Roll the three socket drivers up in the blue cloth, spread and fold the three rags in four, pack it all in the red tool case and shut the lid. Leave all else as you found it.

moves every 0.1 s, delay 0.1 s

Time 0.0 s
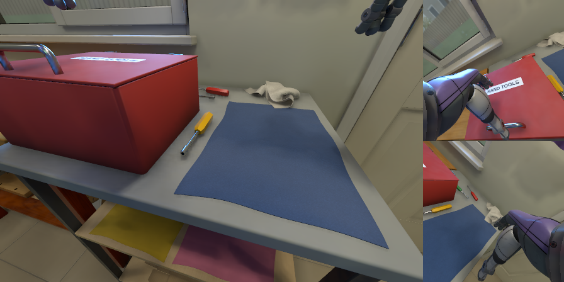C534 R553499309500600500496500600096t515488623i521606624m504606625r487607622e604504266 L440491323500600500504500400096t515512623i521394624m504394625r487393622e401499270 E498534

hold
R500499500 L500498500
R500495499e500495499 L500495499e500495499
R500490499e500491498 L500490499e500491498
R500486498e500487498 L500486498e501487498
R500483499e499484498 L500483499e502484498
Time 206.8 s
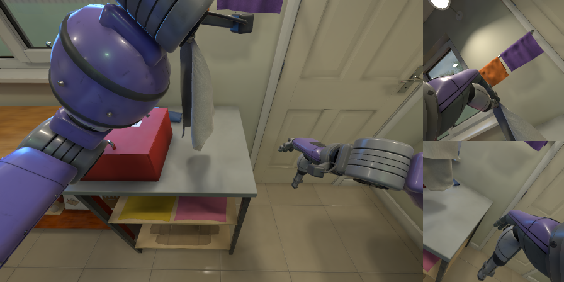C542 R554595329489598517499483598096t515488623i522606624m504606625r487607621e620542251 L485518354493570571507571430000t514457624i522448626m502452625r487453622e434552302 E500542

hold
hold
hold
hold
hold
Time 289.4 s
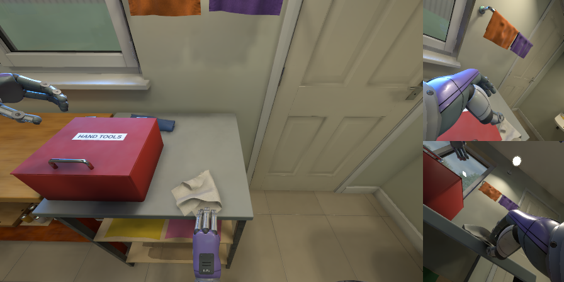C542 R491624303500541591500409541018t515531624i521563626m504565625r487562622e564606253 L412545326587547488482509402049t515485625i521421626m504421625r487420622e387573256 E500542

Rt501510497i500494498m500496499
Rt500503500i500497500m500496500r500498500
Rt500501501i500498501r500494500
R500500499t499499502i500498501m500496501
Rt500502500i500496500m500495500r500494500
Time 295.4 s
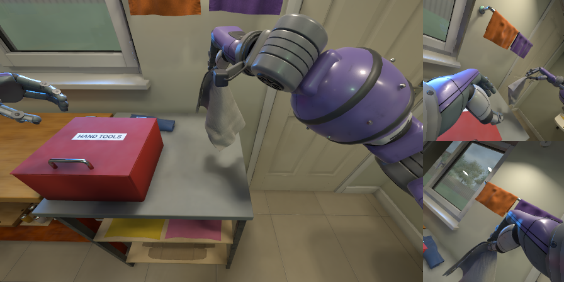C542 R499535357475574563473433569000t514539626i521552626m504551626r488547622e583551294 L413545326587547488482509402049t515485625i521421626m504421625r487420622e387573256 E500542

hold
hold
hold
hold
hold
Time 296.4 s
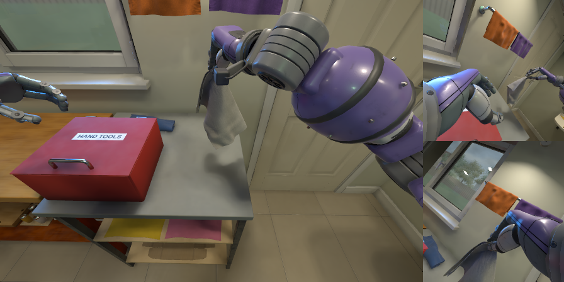C542 R499535357475574562473433569000t514539626i521552626m504551626r488547622e583551294 L413545326587547488482509402049t515485625i521421626m504421625r487420622e387573256 E500542

hold
hold
hold
hold
hold
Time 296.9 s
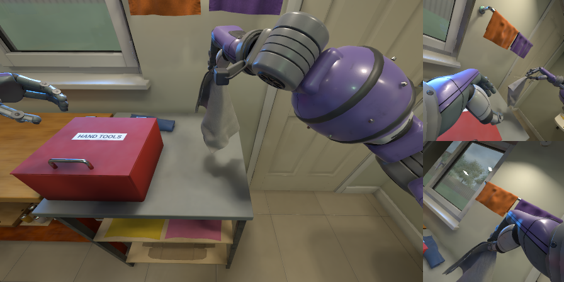C542 R499535357475574562473433569000t514539626i521552626m504551626r488547622e583551294 L412545326587547488482509402049t515485625i521421626m504421625r487420622e387573256 E500542

hold
hold
hold
hold
hold
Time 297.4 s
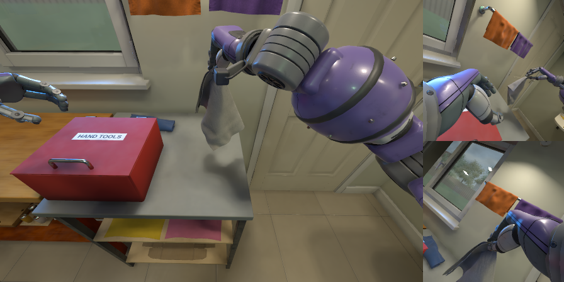C542 R499535357475574562473433569000t514539626i521552626m504551626r488547622e583551294 L413545326587547488482509402049t515485625i521421626m504421625r487420622e387573256 E500542

hold
hold
hold
hold
hold
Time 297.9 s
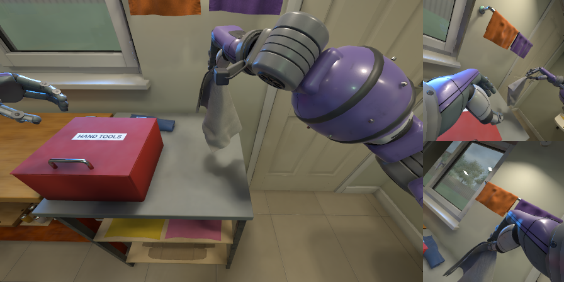C542 R499535357475574562473433569000t514539626i521552626m504551626r488547622e583551294 L413545326587547488482509402049t515485625i521421626m504421625r487420622e387573256 E500542

hold
hold
hold
hold
hold
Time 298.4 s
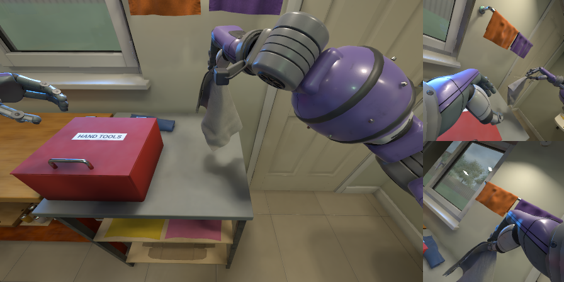C542 R499535357475574562473433569000t514539626i521552626m504551626r488547622e583551294 L413545326587547488482509402049t515485625i521421626m504421625r487420622e387573256 E500542

hold
hold
hold
hold
hold
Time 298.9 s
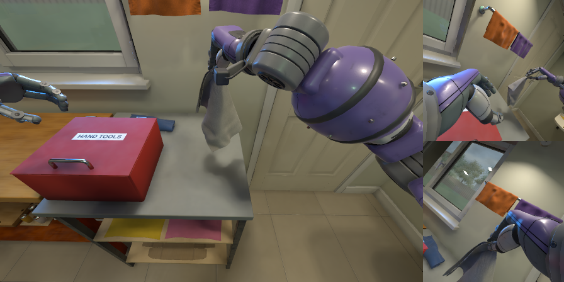C542 R499535357475574562473433569000t514539626i521552626m504551626r488547622e583551294 L413545326587547488482509402049t515485625i521421626m504421625r487420622e387573256 E500542

L505502505500497499500
L511503509500494498500i500501500m500501500r500501500
L515504512500491497500
L516505513500490497500t501499500
L518506515501489497500m500501500
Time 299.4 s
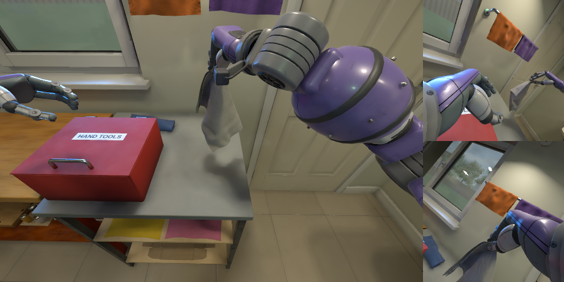C542 R499535357475574562473433569000t514539626i521552626m504551626r488547622e583551294 L417546330589545497492509401049t515485625i521422626m504421625r487421622e389576255 E500542

L520506515501488497500r500501500
L522506516501487497500t500495500i500503500m500502500
L523506515501487497500t500499500i500501500m500501500r500502500
L524507515502486497500t500495500i500503500m500502500e517519497
L524507514502486497500t499500500i500501500m500501500
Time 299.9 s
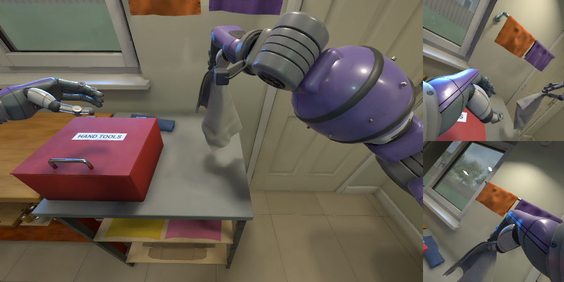C542 R499535357475574562473433569000t514539626i521552626m504551626r488547622e583551294 L428549339590540517514511402044t515482625i521424626m504423625r487422622e395584253 E500542

L525507514502485497500
L525506512502486497500t500501500m500501500r500502500
L525506510502486497500
L525506508502486497500t500499500i500501500
L524506505502487497500m500501500
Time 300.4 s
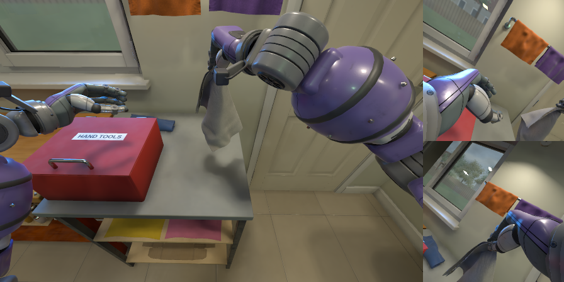C542 R499535357475574562473433569000t514539626i521552626m504551626r488547622e583551294 L441552346584534541539513409042t515482625i521425626m504425625r487425622e404594252 E500542

L523506503502488498500m499500500r500501499
L522506501502488498500t500499500i500501500m500501500
L523506499503487498500r500501500
L524505499503487499500t500495499i500503499m500501500
R500500500 L524505499502487499500t500498500i500502500m500502500r500501500
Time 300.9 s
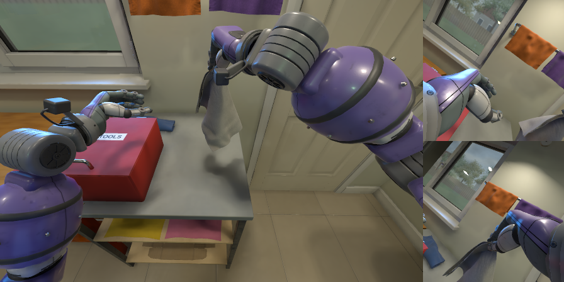C542 R499535357475574562473433569000t514539626i521552626m504551626r488547622e583551294 L453555348574528561560515421040t515480625i521426626m504426625r487426622e421603251 E500542

L525506499502486498500t500496500i500503500m500501500e544512495
L526506499502486498500t500501500i500501500m500502500r500501500e540509492
L526505499503486499500m500501500r500501500e535507493
L526505499503487499500t500501500m500501500e534505493
L525506499503487499500m500501500r500501500e532504493
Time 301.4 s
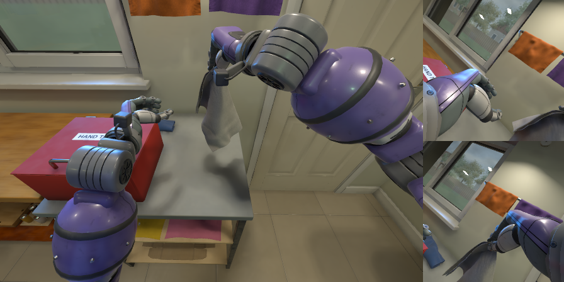C542 R499535357475574562473433569000t514539626i521552626m504551626r488547622e583551294 L466558348558523578577515438035t515478624i521429625m504428625r487427622e442609249 E500542

L524504499503487500500i500499500m501500500r500501500e528501494
L523505499502488500500t500495499i500502500m500501500e524500496
L521504499502489500500t500499500i500501500r500501500e519499499
L518504500502491499500t500496500i500502500e512499502
L516503500502492500500t500501500i500499500e508498505
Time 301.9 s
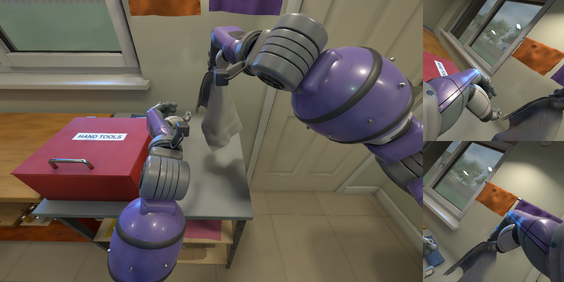C542 R499535357475574562473433569000t514539626i521552626m504551626r488547622e583551294 L477560347540519590589517457032t515476624i521430625m504429625r487428621e456610246 E500542

L513503500501493500500t500501500e506498505
L510502500501495500500i500499500e504498505
L506501500501497500500e502499503
hold
hold
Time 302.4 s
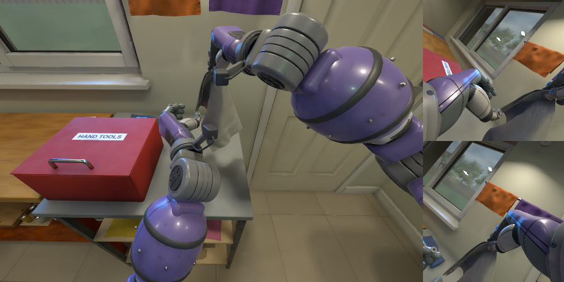C542 R499535357475574562473433569000t514539626i521552626m504551626r488547622e583551294 L482561348531517593592518466033t515477624i521429625m504429625r487429621e459609248 E500542

L500500500
hold
L502501501e498499503
L504501503e495498507
L506501506e495497510
L506501507e495497511
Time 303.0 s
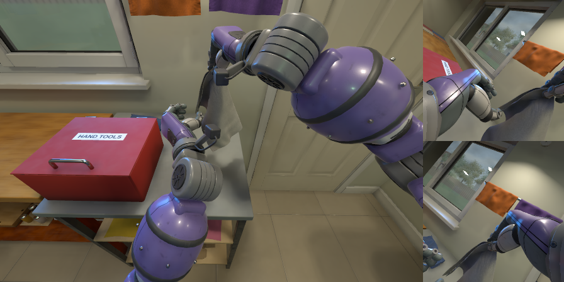C542 R499535357475574562473433569000t514539626i521552626m504551626r488547622e583551294 L483561348531517593592518466033t515477624i521429625m504429625r487429621e458609250 E500542

L506502508e495497511
L504502508e494497511
L503502509e494496512
L502502511e493496513
L502503513e493495513
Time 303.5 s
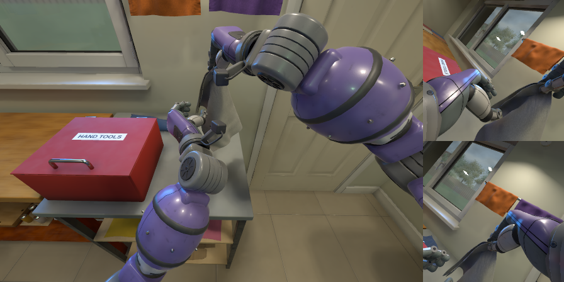C542 R499535357475574562473433569000t514539626i521552626m504551626r488547622e583551294 L486562353531517593592518466033t515477624i521429625m504429625r487429621e455607256 E500542

L502502513e493494514
L501502512e493494513
L500501510e493495511
Le496497506
hold
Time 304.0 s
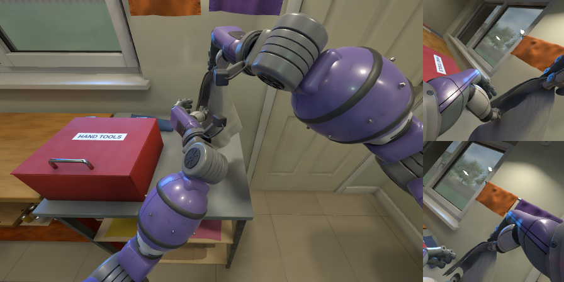C542 R499535357475574562473433569000t514539626i521552626m504551626r488547622e583551294 L486563359531517593592518466033t515477624i521429625m504429625r487429621e452604262 E500542

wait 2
L500501500
L501501501t500496500i500504500m500505500r500505500
L502501501e496498505
L503500501t500496500i500504500m500505500r500505500e494497507
Lt500496500i500504500m500505500r500505500e493496507
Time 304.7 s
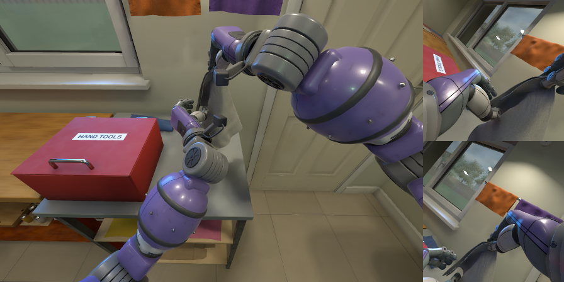C542 R499535357475574562473433569000t514539626i521552626m504551626r488547622e583551294 L487563359532517593592518466027t515474624i521432625m504433625r487432622e451604263 E500542

Li500504500m500505500r500505500
L500500500t500497500i500504500m500505500r500505500
Lt500497500i500504500m500505500r500505500
Lt500496500i500504500m500505500r500505500
Li500504500m500505500r500505500
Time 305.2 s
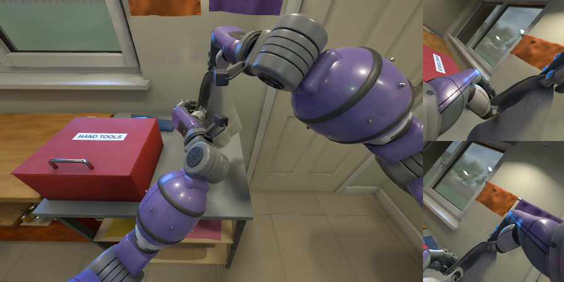C542 R499535357475574562473433569000t514539626i521552626m504551626r488547622e583551294 L487563359532517593592518466016t515470624i521438625m504440625r487440622e449603265 E500542

Lt500496500i500504500m500505500r500505500
Lt500496500i500505500m500505500r500505500
Lt500496500i500505500m500505500r500505500
Lt500496500i500505500m500505500r500505500
Lt500496500i500505500m500505500r500505500
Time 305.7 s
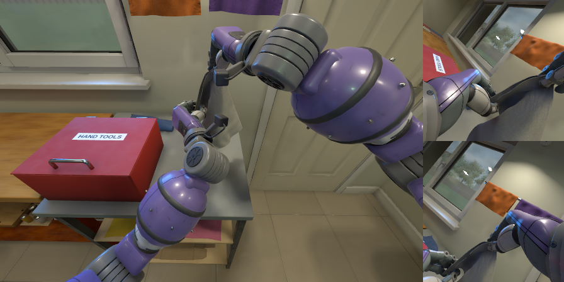C542 R499535357475574562473433569000t514539626i521552626m504551626r488547622e583551294 L487563359532517593592518466003t515464624i521444625m504448625r487447622e449603265 E500542

Lt500496500i500505500m500505500r500504500
Lt500494500i500506499
Lt500493499i500506498
Lt500493498m500503498
Lt500486495i499509497m501505497
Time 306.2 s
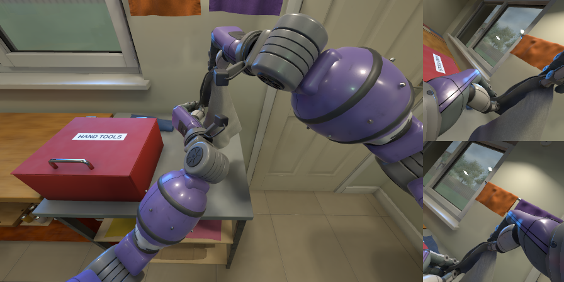C542 R499535357475574562473433569000t514539626i521552626m504551626r488547622e583551294 L487563359532517593592518466000t516463626i521448626m504451627r487453622e449603265 E500542

Lt501479492i498513495m501507496
Lt501477491i498515494m501507496
hold
hold
hold
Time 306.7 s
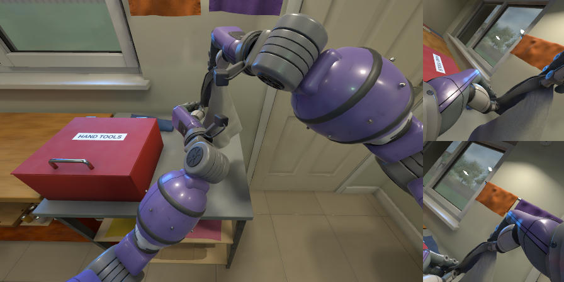C542 R499535357475574562473433569000t514539626i521552626m504551626r488547622e583551294 L487563359532517593592518466000t515462625i520448626m503452626r487453622e449603265 E500542

hold
R502502502500500501500 L499500502498502502500e492497506
R503503504499499502500 L497499504496504504500e485494510
R505505505499499503500 L496498505494506505500e483493510
R505505505499499504500 L496498505494507506500
R506506506499499504500 L496498506494507507500
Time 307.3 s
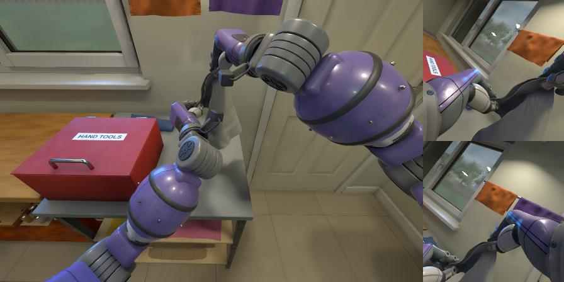C542 R500537359472574561474433569000t514539626i521552626m504551626r488547622e584553293 L486563361536524590589520459000t515462625i520448626m503452626r487453622e444601268 E500542

R506507507499498505500 L496498507493508508500
R507507507500498505500 L496498507493508509500
R507508507499498505500 L495498507493508510500
R507507507499498505500e508504494 L496496507494509510500
R507508508499499505500e508504493 L496497508494509511500
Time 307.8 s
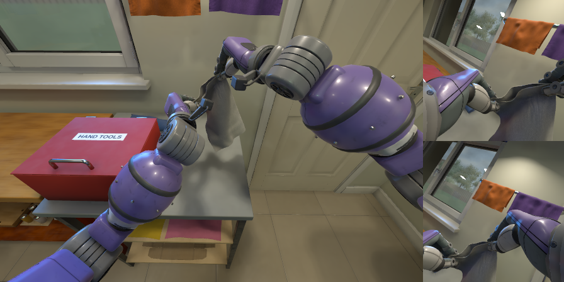C542 R503540362464572559478432570000t514539626i521552626m504551626r488547622e588557289 L484563364543541580578528444000t515462625i520448626m503452626r487453622e437597273 E500542

R507508508499499506500 L497497508495508512500
R507507508499498506500 L497496508495508512500
R507509508499498506500 L497498508495508512500
R507507508500498505500 L498498508496508511500
R507508507500499505500 L499498507497507512500e486485511
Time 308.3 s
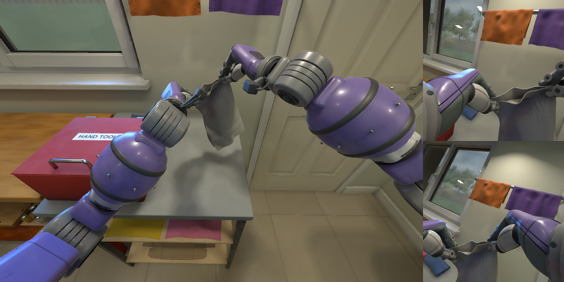C542 R506544366455569557483431570000t514539626i521552626m504551626r488547622e591559286 L483562368544557569562537430000t515462625i520448626m503452626r487453622e429590279 E500542

R507508507499499505500 L499497507498506512500
R506508507499499505500 L500497507499506511500
R506507508500498506500 L501497507499507512500
R506508508500498506500 L502497507500507512500
R507508508499498506500 L502497507501506513500
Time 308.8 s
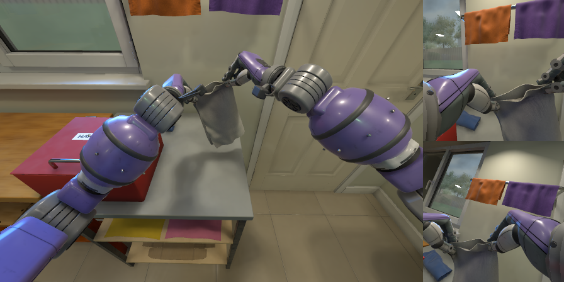C542 R509548370447565555488430570000t514539626i521552626m504551626r488547622e592563283 L483561371538568563544546423000t515462625i520448626m503452626r487453622e424582284 E500542

R507508508499499506500 L502497507501506513500
R507509509500499506500 L503497508502506513500
R506509509500498506500 L504497507503506513500
R506509508500498506500 L503497507504505513500
R507509508500499506500 L503497506504504512500e495489505
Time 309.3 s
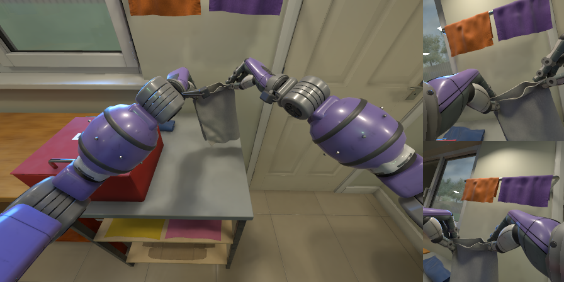C542 R513552375439559553493430571000t514539626i521552626m504551626r488547622e593565281 L484560375528574562523557421000t515462625i520448626m503452626r487453622e422576288 E500542

R507509508500499505500 L503497506505504511500
R506508507500499505500 L503498506505504510500
R505507506500499505500 L504498505505504509500
R505506506500499504500 L503498505505503508500
R504505505500499504500 L503498504504502507500
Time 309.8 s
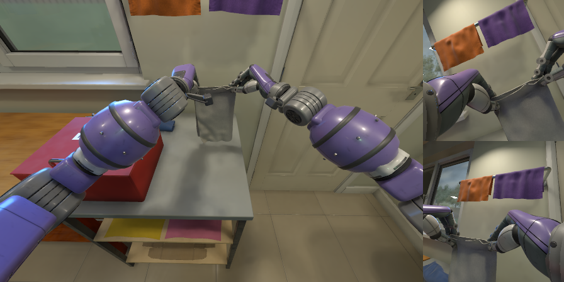C542 R515556378432553551498429571000t514539626i521552626m504551626r488547622e593567280 L485558378518572567506567426000t515462625i520448626m503452626r487453622e420572290 E500542

R504505505 L503498503504502505500
R503505503500500502500 L502498502503501504500
R502502502500500502500 L501500501502501502500
hold
R500499500500500500500 L499500500500500500500
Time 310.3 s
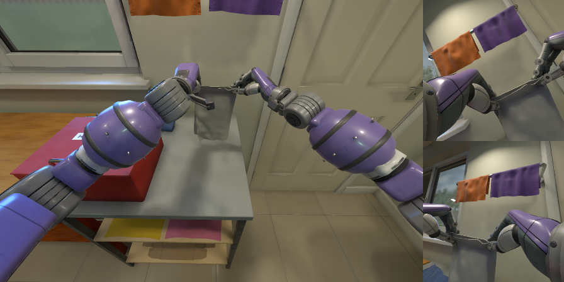C542 R517558380429549551501429571000t514539626i521552626m504551626r488547622e593567280 L486558380515570570499571429000t516462625i520448626m503453626r487453622e420571290 E500542

hold
hold
L500500500
hold
hold
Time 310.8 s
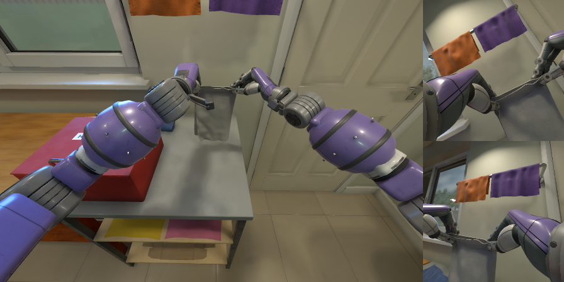C542 R517558380430550551501429571000t514539626i521552626m504551626r488547622e593567280 L486557380515570570499571429000t516462625i520448626m503453626r487453622e420571290 E500542

hold
hold
hold
hold
hold
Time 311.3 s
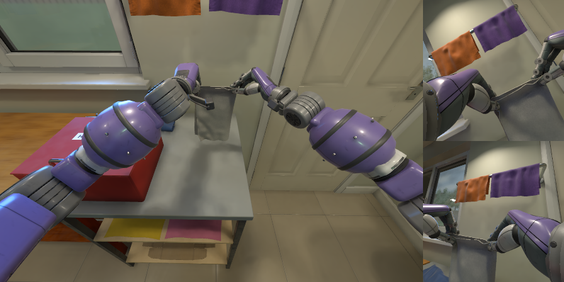C542 R517558380430550551501429571000t514539626i521552626m504551626r488547622e593567280 L486558380515570570499571429000t516462625i520448626m503453626r487453622e420571290 E500542

R500507499 L500507499
R500513497 L500513498
R500517496 L500517496
R500517494 L500516493
R500515491 L499515491
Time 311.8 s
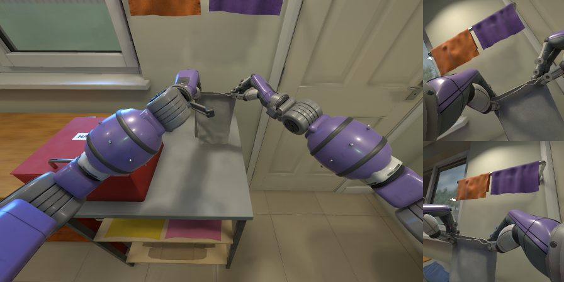C542 R517563379430550551501429571000t514539626i521552626m504551626r488547622e593570278 L486563378515570570499571429000t516462625i520448626m503453626r487453622e420574289 E500542

R500512488 L499512489e494506493
R500510485 L500510485e493506492
R500510483 L500510482e494507491
R500510481 L500510481
R500511481 L500511481
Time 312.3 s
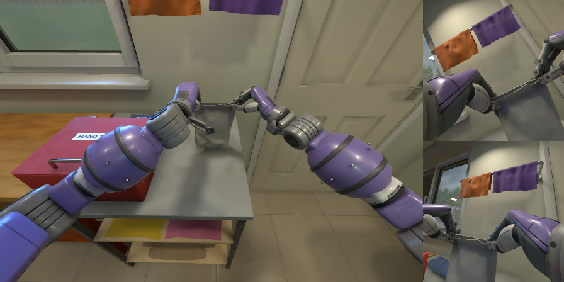C542 R517569371430550551501429571000t514539626i521552626m504551626r488547622e593577272 L486569371515570570499571429000t516462625i520448626m503453626r487453622e417578284 E500542

R500513481 L499513481
R500515480 L500516480
R500517479 L500517479
R500518479 L500518479
R500519478 L499520479e493509485
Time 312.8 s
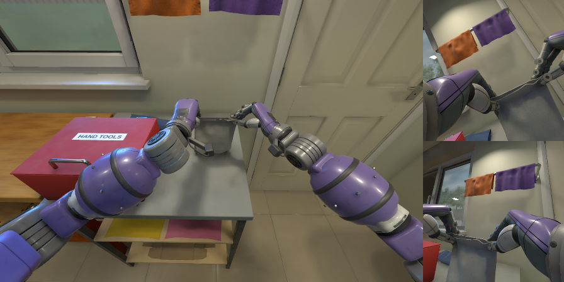C542 R517577361430550551501429571000t514539626i521552626m504551626r488547622e594584262 L486576361515570570499571429000t516462625i520448626m503453626r487453622e415584277 E500542

R500520478 L499520479
R500522478 L500521478
R500521478 L500521478
R500520478 L500521478
R500521478 L500521477
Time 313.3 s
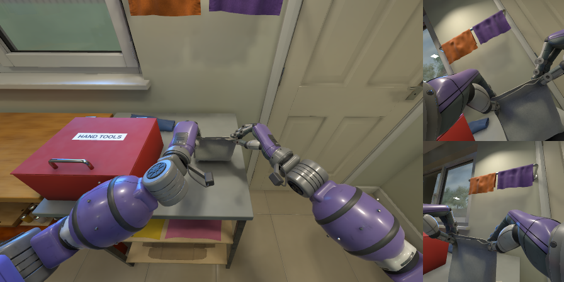C542 R516587349430550551501429570000t514539626i521552626m504551626r488547622e593592250 L486587349515570570499571429000t516462625i520448626m503453626r487453622e412590268 E500542

R500521478 L500521478e494508482
R500523477 L499522477501500500500e494507481
R500523476502500500500 L499523476502500500500e495508478
R499523475 L500523475502500500500e496509476
R500523475502500500500 L500523475502500500500e496508477
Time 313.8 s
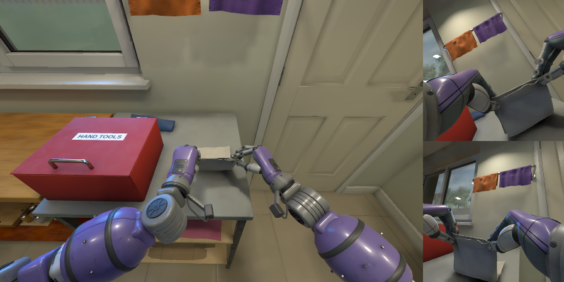C542 R516599337430549552501428569000t514539626i521552626m504551626r488547622e592597236 L486599337515569571499572431000t516462625i520448626m504453626r487453622e409594258 E500542

R500520478502500500500 L500520478502500500500
R500517482502500500500 L500518482502500500500
R500513487502500500500 L500514486
R500508493 L500508492
R500503497
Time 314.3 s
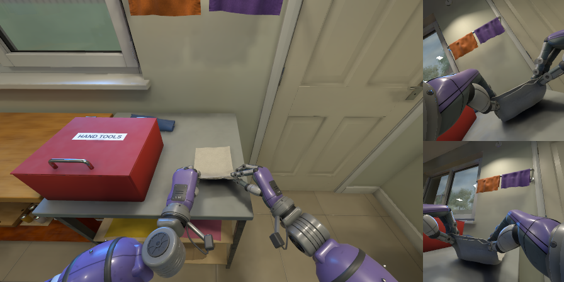C542 R516608328430547553501426567000t514539626i521552626m504551626r488547622e589599224 L486607327515566573500574433000t516462625i520448626m504453626r487453622e408598248 E500542

hold
hold
hold
R500495505497500500500 L499495505497500500500
R500490510493500499500 L499490509494500500500
R499488515490500499500 L499488513491500500500
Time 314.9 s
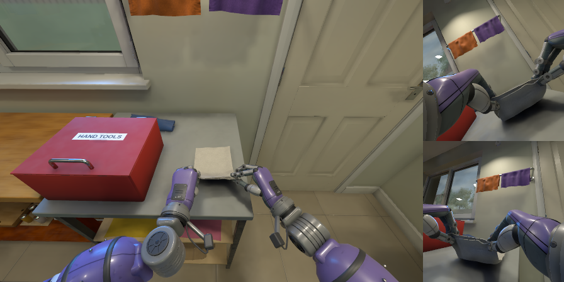C542 R516607329430548552501427569000t514539626i521552626m504551626r488547622e589599224 L485606328515568571500572431000t516462625i520448626m504453626r487453622e408598248 E500542

R500489516489501499500 L499489515489500501500
R500490517489501499500 L500490516489500501500
R500492517489501498500 L500492516489500500500
R500494517489501498500 L499494516489500500500e503490523
R500494518489502498500 L499493518488500500500e503488525
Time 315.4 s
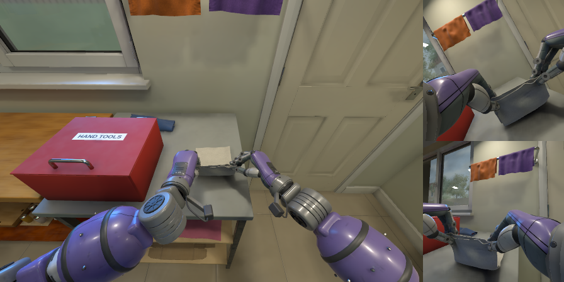C542 R516602337432559542500442582000t514539626i521552626m504551626r488547622e593596236 L485602336514581557499558418000t516462625i520448626m504453626r487453622e409595258 E500542

R500495518488502498500 L499494518488500500500e505488524
R499496518488501498500e504487530 L499495519488500500500
R500497519487501497500 L499497519487500500500
R500498519487501497500 L499498519487500500500
R500499520486501497500 L499499519486500500500
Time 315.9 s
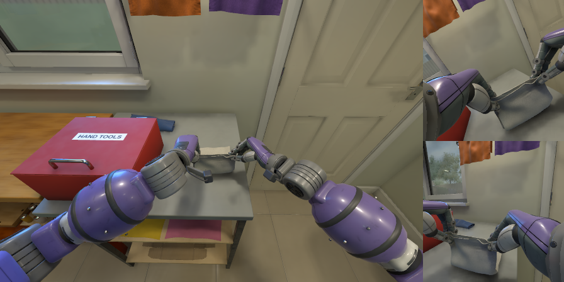C542 R516601346435570529501462592000t514539626i521552626m504551626r488547622e595590251 L485600345514591538499538408000t516462625i520448626m504453626r487453622e412589270 E500542

R499502519486501497500 L499501519486500500500
R499504519485501496500 L499505519485500500500
R500506520485501496500 L499507520485500500500
R500508520484501496500 L499509520485500500500
R499510520484500496500 L499510520484500499500
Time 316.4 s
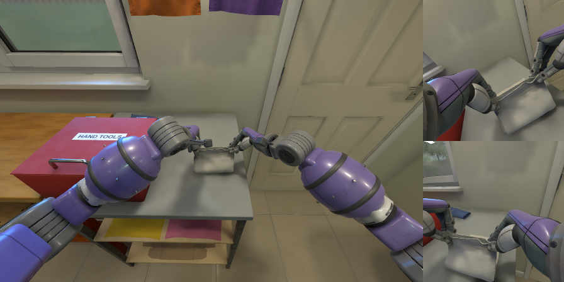C542 R515603355439579511501487599000t514539626i521552626m504551626r488547622e591584266 L485603354515598512499513401000t516462625i520448626m504453626r487453622e418583280 E500542

R500510519485500496500 L499510519485500499500
R500510518486500496500 L499510517486500500500
R500510518487500496500 L499511516487500500500
R499511517488500496500 L499512516488499500500
R499512517488499495500 L499513517488499499500
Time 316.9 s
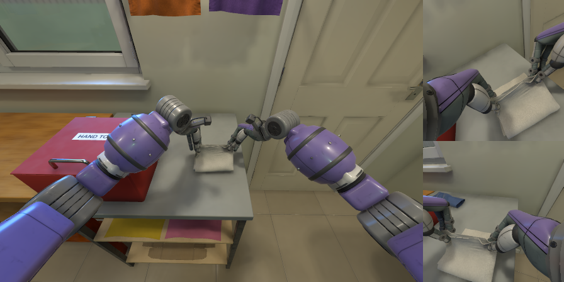C542 R515609364445583489500514599000t514539626i521552626m504551626r488547622e582578281 L485608362516598486499486401000t516462625i520448626m504453626r487453622e427577289 E500542

R500512517488499495500 L499513517488500499500
R500512516489499496500 L499513515489500500500
R500512514490499496500 L499512513491500500500
R500510511492499496500 L499510511492499500500
R500507508494500497500 L499508508494499500500
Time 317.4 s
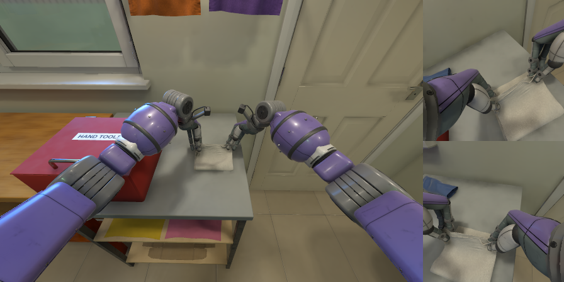C542 R515615371451582470500534594000t514539626i521552626m504551626r488547622e569572292 L485614369517593466499466406000t516462625i520448626m504453626r487453622e438571296 E500542

R501504504 L499504504
R501501502499500499500
hold
hold
R501501501500500499500 L499501501500500500500
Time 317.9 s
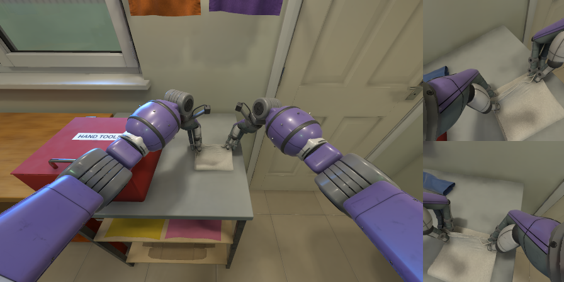C542 R515616373453582467500538593000t514539626i521552626m504551626r488547622e564568295 L485616370517591463499462407000t516462625i520448626m504453626r487453622e442568298 E500542

R501502502499500499500 L499502503499500500500
R500502504499499498500 L499503504498500500500
R500502505498499498500 L498503504
R500501505 L498503504499500501500
R500502503499500498500 L499502503499500501500
